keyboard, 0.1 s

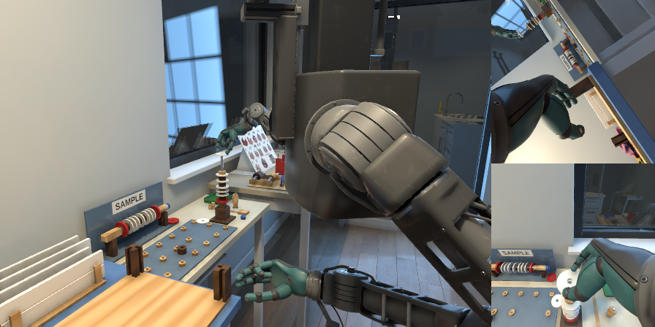R -99 251 1384, -33 84 -42, -78 0 62, 24, tips 15 19 124, 16 71 125, 6 45 63, -10 44 56. L 1 428 651, -94 2 -33, 33 1 -94, 45, tips 15 -17 124, 24 -77 126, 7 -77 125, -10 -40 66. Base. Camera 557, 0 22 98, 100 0 0

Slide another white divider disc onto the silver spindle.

R> f7 x15 L> x1
